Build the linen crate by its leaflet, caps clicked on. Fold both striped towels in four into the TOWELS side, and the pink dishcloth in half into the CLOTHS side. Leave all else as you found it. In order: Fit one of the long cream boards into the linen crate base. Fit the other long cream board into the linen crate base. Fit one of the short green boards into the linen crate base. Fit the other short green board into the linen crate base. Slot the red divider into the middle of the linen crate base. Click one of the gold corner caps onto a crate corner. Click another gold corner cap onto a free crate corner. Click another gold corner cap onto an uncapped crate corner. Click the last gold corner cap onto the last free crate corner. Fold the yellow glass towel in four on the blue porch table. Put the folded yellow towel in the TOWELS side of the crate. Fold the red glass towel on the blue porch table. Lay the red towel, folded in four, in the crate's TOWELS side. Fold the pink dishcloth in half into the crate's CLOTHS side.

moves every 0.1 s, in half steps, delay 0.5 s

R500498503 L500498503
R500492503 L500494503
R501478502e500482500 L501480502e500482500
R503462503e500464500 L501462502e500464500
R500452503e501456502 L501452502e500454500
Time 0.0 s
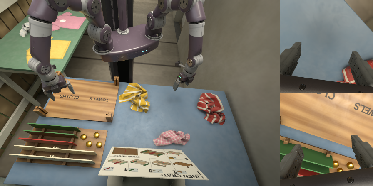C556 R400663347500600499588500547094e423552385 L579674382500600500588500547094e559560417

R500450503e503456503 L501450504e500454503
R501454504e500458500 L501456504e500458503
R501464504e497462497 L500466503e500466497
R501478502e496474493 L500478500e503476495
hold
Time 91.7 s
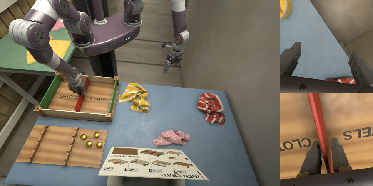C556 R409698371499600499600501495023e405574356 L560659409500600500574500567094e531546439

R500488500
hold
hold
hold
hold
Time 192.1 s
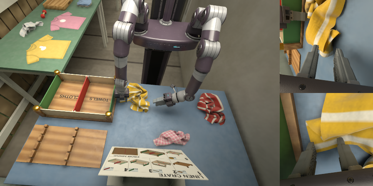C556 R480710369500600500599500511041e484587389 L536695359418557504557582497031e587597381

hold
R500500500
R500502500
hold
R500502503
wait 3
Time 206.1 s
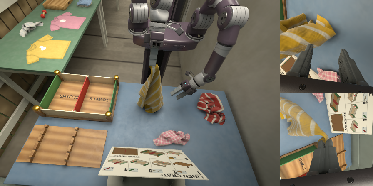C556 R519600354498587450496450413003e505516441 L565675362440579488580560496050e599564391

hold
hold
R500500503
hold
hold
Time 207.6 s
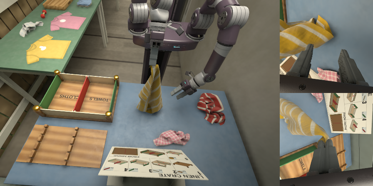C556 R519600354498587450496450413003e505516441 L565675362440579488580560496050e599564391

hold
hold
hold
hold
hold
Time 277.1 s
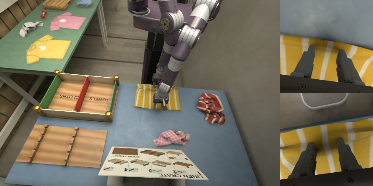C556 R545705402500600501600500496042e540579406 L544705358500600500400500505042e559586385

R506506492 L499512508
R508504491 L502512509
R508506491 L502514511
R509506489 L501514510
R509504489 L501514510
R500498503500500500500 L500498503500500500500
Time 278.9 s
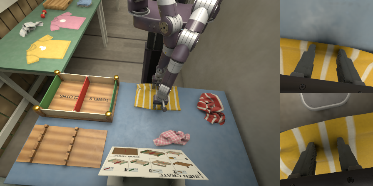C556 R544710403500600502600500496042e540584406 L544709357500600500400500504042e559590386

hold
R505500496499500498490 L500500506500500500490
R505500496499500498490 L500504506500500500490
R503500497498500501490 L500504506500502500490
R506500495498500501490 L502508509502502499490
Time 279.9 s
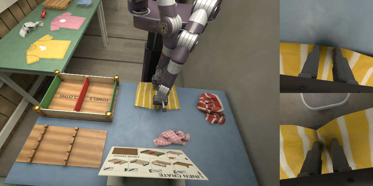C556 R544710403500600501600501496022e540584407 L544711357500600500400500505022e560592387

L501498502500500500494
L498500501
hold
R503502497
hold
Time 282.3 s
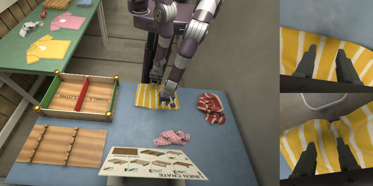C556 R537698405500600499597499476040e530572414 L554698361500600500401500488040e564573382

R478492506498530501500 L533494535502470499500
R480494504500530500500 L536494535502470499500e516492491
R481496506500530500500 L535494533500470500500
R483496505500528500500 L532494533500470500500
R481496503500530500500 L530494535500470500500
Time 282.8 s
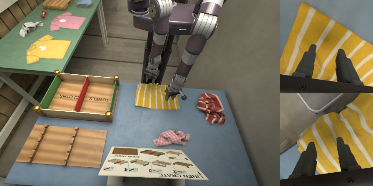C556 R529695406500600500586500449040e524569413 L565695370500600500409500459040e569569382

R484496503500530500500 L525494531500470500500
R483496505498530501500 L522496531500470500500
R481498503498528501500 L519498531499470498500
R481498503500530500500 L518498532499470498500
R483498502500530500500 L515498532502470499500e505502496
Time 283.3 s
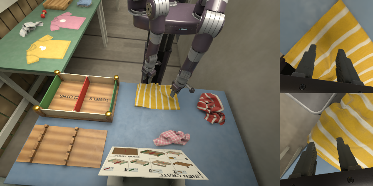C556 R523694407500600500568500427040e520567411 L574694379500600500425500434040e575567381

R484498503500528500500 L511498530500470500500
R484500503500530500500 L509498529500472500500
R486500502500530500500 L509498529500472500500
R486498502500530500500 L511498530500470500500
R486498505498530501500 L511498530500470500500
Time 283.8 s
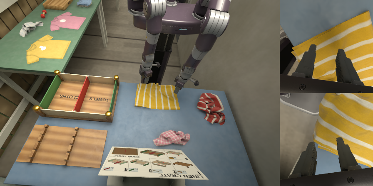C556 R518694407500600500544500410040e517567409 L580693387500600500447500415040e578566381

R487498503498528501500 L511500528500470500500
R486498502500526500500 L511500528500470500500
R489500502500522500500 L510498523500478500500
R491500502500516500500 L506498516500486500500
R497498503500508500500 L502500509500492500500
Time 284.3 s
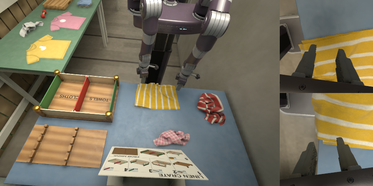C556 R514694408500600500516500401040e513567408 L583693395500600500474500404040e579567382

hold
L500498503
hold
R500500497500500500517 L499500498500500500518
R501502480e501502480 L495502483
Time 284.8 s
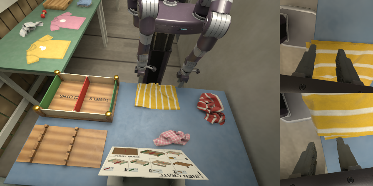C556 R511694408500600500495500400040e510567408 L585693401500600500495500400040e581569383

R501504459 L491504463
R501506438 L485506444
R502506418 L482506428
R503506412 L480508422
R503508415 L479508425
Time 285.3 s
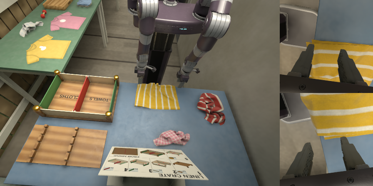C556 R511694406500600500495500400057e510567406 L585693399500600500495500400058e580569383

R503508412 L481510424
R503512415 L481514426
R502522418 L482524428
R502532426498500501500 L487532434
R500534449 L493534456
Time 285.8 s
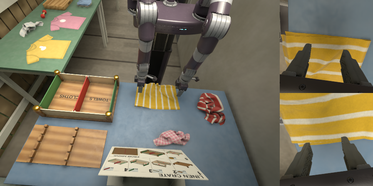C556 R512696384500600500495500400057e509571397 L580696380500600500495500400058e579569380

R500530479 L498530483
R499516496 L499516498e504524510
L500504503e502510511
L500498503
R501500502
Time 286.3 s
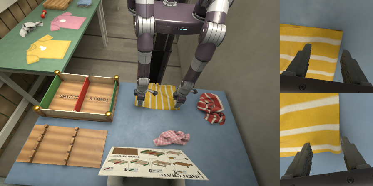C556 R512704363500600501495501400057e508583391 L576703361500600501495501400058e579578378

hold
hold
R500502503 L500502500
R501506504 L501506502
R500508503 L500508503
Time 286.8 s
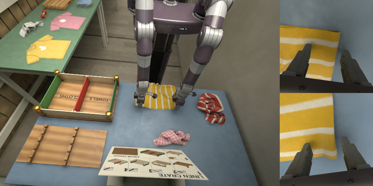C556 R512706362500600500495500400057e508585391 L576706361500600500495500400058e579581379

R500508503 L500510503
R500508503 L500510503
R500508503 L501508502
R498508504 L501508502
R500506503 L500508503
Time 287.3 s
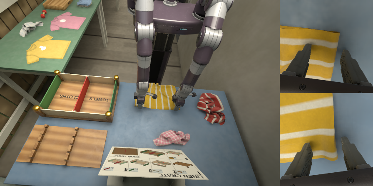C556 R512707362500600500495500400057e508587392 L576707361500600500495500400058e579583380

hold
R500500503
L501498502
hold
R500498500500500500484 L501498502500500500484
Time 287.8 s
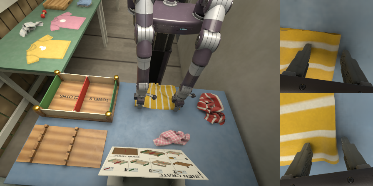C556 R512710363500600500495500400057e508589392 L576710361500600500495500400058e579586380

R500498497 L500500497
R499498493 L499500493
R499500490 L499500490
R501500489 L499498490
R500498494 L499498496
R500498500
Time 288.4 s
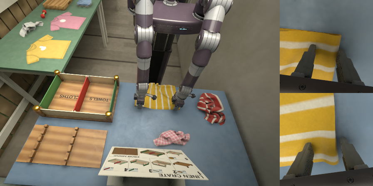C556 R512710362500600500495500400041e508590392 L576710360500600500495500400042e580586380

hold
hold
R499498496500500500460 L500498497500500500460
R499498490500500500460 L501498492500500500460
R499498487497500500476 L501498489500500500463
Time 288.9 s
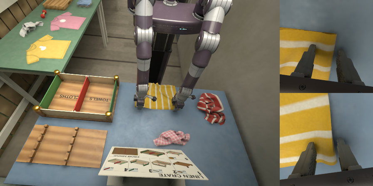C556 R512710360500600500495500400041e508591391 L576710358500600500495500400042e580587380

R499498490 L499500490
R500498494500500500500
hold
hold
L500500500
hold
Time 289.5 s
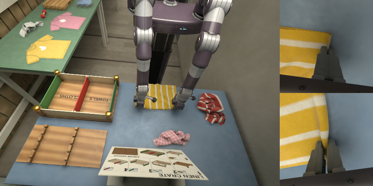C556 R512710357500600499495499400010e508592391 L575710356500600501495501400002e580588380

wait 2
R500492500 L500492497
R499486496 L499486493
R499482493 L499480487
R499478487 L500478484
R498484483 L500484479
R497492479 L500492473
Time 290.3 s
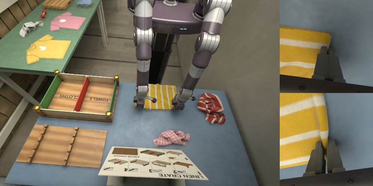C556 R512710357500600499495499400010e508591391 L575710356500600500495500400002e580587380

R499496474 L501498470
R498498473 L499500472
R497504476 L499504474
R498508480 L500508476
R498508486 L500510482
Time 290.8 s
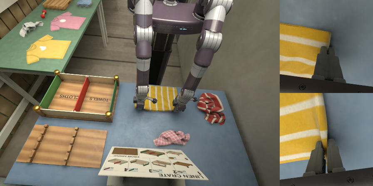C556 R511706352500600500495500400010e507589389 L575706350500600501495501400002e581585378

R499506490 L501508489
R500504497
hold
hold
hold
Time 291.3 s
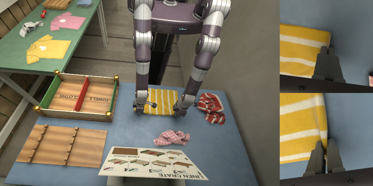C556 R511708346500600500495500400010e507595388 L575708342500600501495501400002e582591379

R501498492500500500518 L500498494500500500524
R500500482 L498500486
R497502479 L498500483
R498502480 L500500484
R498502480 L500500484
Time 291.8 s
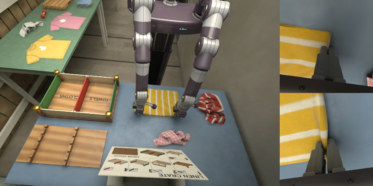C556 R511708345500600499495499400010e507596388 L575709342500600500495500400002e582592379

R500500482 L498500486
L499498493
R500500500
hold
R500498503
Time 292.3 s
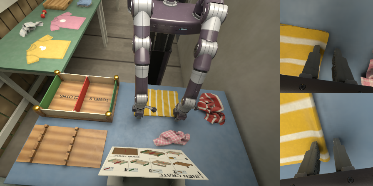C556 R511709339500600500495500400028e506602388 L575709337500600501495501400026e582597380

hold
hold
R500478500500498500515 L501490502500500500518
R500456500500492500500 L501482502
R504440505500484500500 L501474502
R508432512500476500500 L500468503
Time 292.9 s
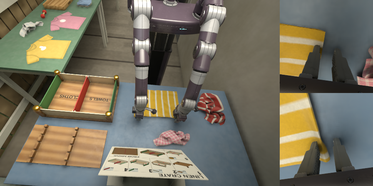C556 R511710338500600500495500400028e506604388 L575709336500600501495501400026e582599380

R515438524500470500500 L501464502500504500500
R520450535500470500500 L501464502500506500500
R523460538501470502500 L503466503500508500500
R523470536503468500500 L504466505500510500500
R522474534502468499500 L507468508500510500500
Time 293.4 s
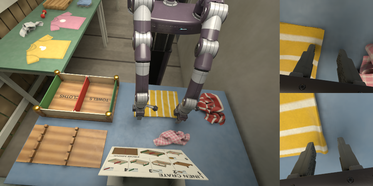C556 R511698338500600499507499400043e507589385 L575704335500600500495500400044e582592378

R520474535500468500500 L508470512500510500500
R520474535501470502500 L509470513500510500500
R520474535503470500500 L512470514500510500500
R523476536502468499500 L510476515500510500500
R522476534500468500500 L509482513500510500500
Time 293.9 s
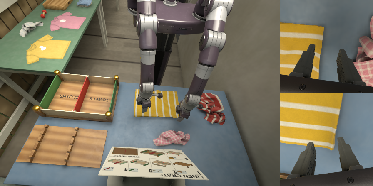C556 R517688347500600499536499407043e511573387 L576695336500600500487500401044e582580375

R520474535500470500500 L508484512502510499500
R520474535502470499500 L509484511502512499500
R521476533502470499500 L508484512500512500500
R521476533501470502500 L508484509500512500500
R519478531501468502500 L509484511500512500500
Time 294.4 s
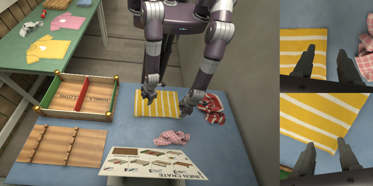C556 R523681357500600499562499422043e515563390 L579689339500600500477500403044e584571375

R520482525502468499500 L509484513500510500500
R521484527502470499500 L508482512500510500500
R521486524500470500500 L506484510500512500500
R525488523500470500500 L506484510500512500500
R527490522500470500500 L508484512500512500500
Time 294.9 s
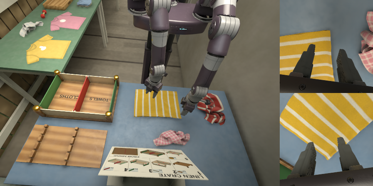C556 R529675365500600499583500444043e520555394 L581685342500600500466500406044e585566375

R527490522500470500500 L509484511500512500500
R527492519500468500500 L508484512502510499500
R526494517502470499500 L508484512502510499500
R526494517502470499500 L508484512500512500500
R526494517500470500500 L506484510500512500500
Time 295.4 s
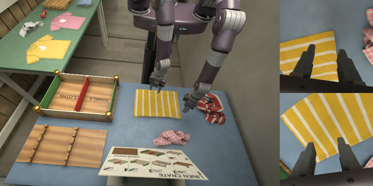C556 R536672372500600499596500470043e524551398 L583681344500600500456500410044e586561375

R524494516500470500500 L506484510500512500500
R526494517500468500500 L508484512500512500500
R526494517500468500500 L508484512500510500500
R524494516500470500500 L508484512500510500500
R524494516500470500500 L508484512500512500500
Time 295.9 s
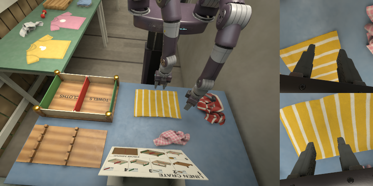C556 R543670376500600499600500500043e530549401 L586677347500600500447500415044e588556376

R524494519502470499500 L508484509500512500500
R524494519502470499500 L508486512502510499500
R526494517500470500500 L506484510500510500500
R524494516500470500500 L508484512500512500500
R523494517500470500500 L508484512500512500500
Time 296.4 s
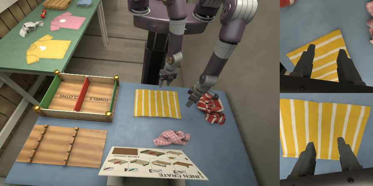C556 R551669380500600499595501530043e535548404 L588673349500600500437500422044e590551377

R523496517500470500500 L505484512500510500500
R519496513500476500500 L505486509500508500500
R512496511502484499500 L504492507502506499500
R505496506
hold
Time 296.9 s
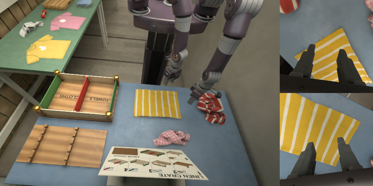C556 R558667385500600499582501557043e539547407 L591669352500600500429500429044e591547378

R498498501499500498500
hold
hold
hold
hold
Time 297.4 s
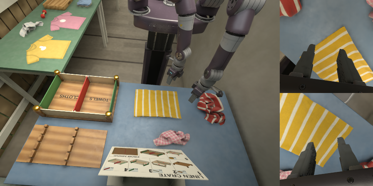C556 R561667387500600500574500567043e541547409 L592667353500600501426500433044e592545378

hold
L497496503
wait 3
B500501497
B499504490
B498509479
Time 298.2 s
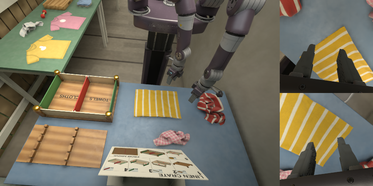C556 R561667387500600499574500567043e541547409 L591667353500600501426501433044e592545378

B498514467
B498518456
B497522447
B496525439
B497528433
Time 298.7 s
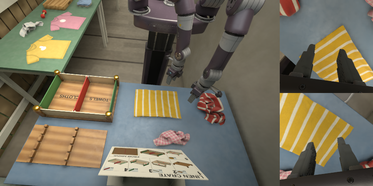C556 R560667387501600499576500565043e541547409 L589667352500600501424501435044e591545377

B497530429
B496531426
B496532423
B497531425
B497530426
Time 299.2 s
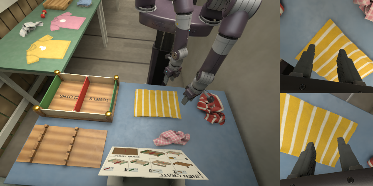C556 R556667386500600499588500547043e542547412 L577667347500600500412501453044e584545371

B497529429
B497527435
B497524442
B497520450
B497516461
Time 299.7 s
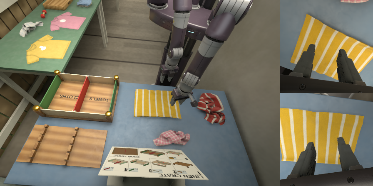C556 R550667387500600499598500520043e544547417 L559667343500600500402501480044e572545365

B498512471
B499508482
B500503492
hold
hold
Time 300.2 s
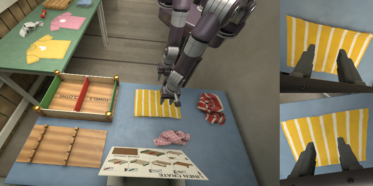C556 R546667389500600499600500499043e546547419 L546667344501600500400501501044e563545363

hold
hold
hold
R501500502
hold
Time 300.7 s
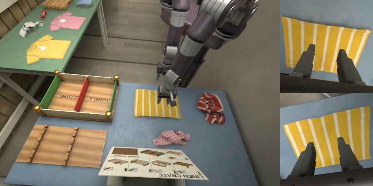C556 R545667390500600499600500495043e547547419 L543667345501600500400501504044e561545362

hold
hold
R500502503 L500502503
R500512503e500514500 L501512502e500514500
R501526502e500528500 L501526502e500528500
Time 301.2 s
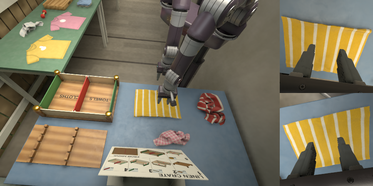C556 R546667390500600499600500495043e547547419 L543667345501600500400501504044e561545362

R501538502e499540498 L501538504e499540498
R500544503e500546497 L500544503e499546498
R500548503e499548498 L500546503e499550498
R500546503e499548498 L500546503e500548500
R500542503e500544500 L500542503e500544500
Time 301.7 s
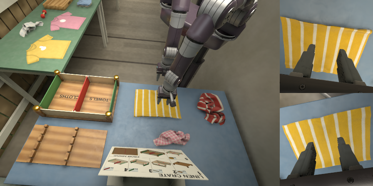C556 R546671390500600499600500495043e547550419 L543670345501600500400501504044e561548362

R501538504e500542500 L503538503e500542500
R503538503e500540500 L501538502e500540500
R501538502e500540500 L500536503e500540500
R500538503e500540500 L500536503e500540500
R500536503e499538498 L501536502e500538500
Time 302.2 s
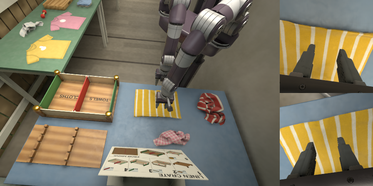C556 R545684390500600499600500495043e547563419 L543684345501600500400501504044e561561362

R500530503e498532501 L501530502e500534500
R500518503e498522504 L500516503e504522502
Le501508502
R501498502e500502500 L500498503e500502500
Le500504500
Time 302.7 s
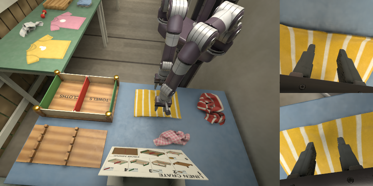C556 R546695390500600499600500495043e547574419 L543695345501600500400501504044e561572362

R500500503
hold
R498504501 L501504502
R497514500500498500500 L500514500
R496524498 L497524497500498500500
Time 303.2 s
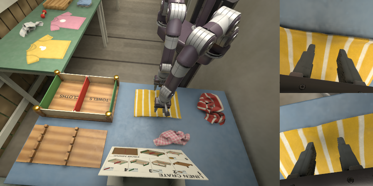C556 R546697390500600499600500495043e547577420 L543697345501600500400501504044e562575363

R495534494500498500500 L496534495498496501500
R495534494500498500500 L498536494
R496526498500498500500 L499526498
R498516501 L500514503
L500506503
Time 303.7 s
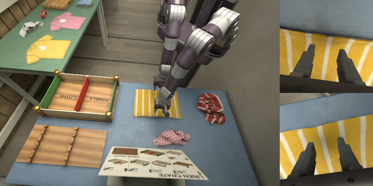C556 R545700389500600500600500496043e546580419 L543700344501600500400501504044e561578362

hold
hold
hold
R500502500
R501506502 L501504502
